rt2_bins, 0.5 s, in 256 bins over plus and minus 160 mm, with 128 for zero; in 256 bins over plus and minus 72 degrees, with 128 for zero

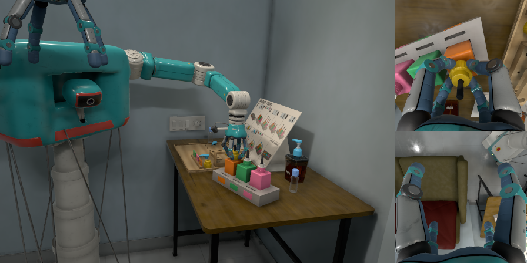R 511 -320 1216, 0 0 -100, 0 100 0, 126, tips 0 -73 123, 72 0 123, 0 72 123, -72 0 123. L 481 379 863, 1 -2 -100, -100 -6 -1, 26, tips 0 19 122, 20 0 123, 0 -20 122, -20 0 122. Base. Camera 895 -562 1222, -51 82 -26, 84 53 3

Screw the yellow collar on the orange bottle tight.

0 128 128 128 128 128 128 0 128 128 128 128 128 128 128 128 128 128 128 128 128 128 132 128 128 124 230 128 143 138 149 128 146 128 109 145 109 128 145 128 128 128
